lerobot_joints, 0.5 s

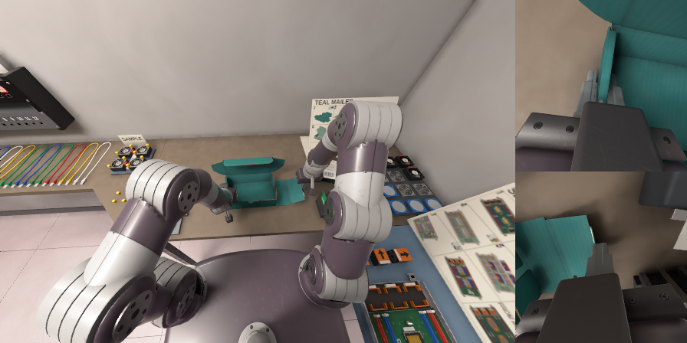R joints 10 30 6 121 5 14 -14, 429 -252 887, 16 -1 -99, -1 -100 1, 0. L joints -24 -8 71 100 -140 27 160, 433 96 876, 66 3 -75, 0 -100 -4, 14. Torso joints 672. Base. Head -5 52. Camera 15 -8 1541, 61 -5 -79, -9 -100 0
{"right_j1.pos": 10.3, "right_j2.pos": 29.6, "right_j3.pos": 5.9, "right_j4.pos": 121.2, "right_j5.pos": 4.7, "right_j6.pos": 13.9, "right_j7.pos": -14.0, "right_grip.pos": 0, "left_j1.pos": -23.5, "left_j2.pos": -7.9, "left_j3.pos": 71.3, "left_j4.pos": 99.7, "left_j5.pos": -140.0, "left_j6.pos": 26.7, "left_j7.pos": 160.4, "left_grip.pos": 15, "t1.pos": 672.4, "forward.pos": 0.0, "left.pos": 0.0, "turn_left.pos": 0.0, "pan.pos": -4.9, "tilt.pos": 52.0}

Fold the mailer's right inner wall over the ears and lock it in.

{"right_j1.pos": 9.8, "right_j2.pos": 26.0, "right_j3.pos": 4.8, "right_j4.pos": 121.2, "right_j5.pos": 14.9, "right_j6.pos": 20.0, "right_j7.pos": -22.0, "right_grip.pos": 0, "left_j1.pos": -24.5, "left_j2.pos": -6.9, "left_j3.pos": 71.9, "left_j4.pos": 99.2, "left_j5.pos": -139.0, "left_j6.pos": 29.2, "left_j7.pos": 160.0, "left_grip.pos": 11, "t1.pos": 671.9, "forward.pos": 0.1, "left.pos": 0.0, "turn_left.pos": 0.0, "pan.pos": -4.9, "tilt.pos": 51.9}
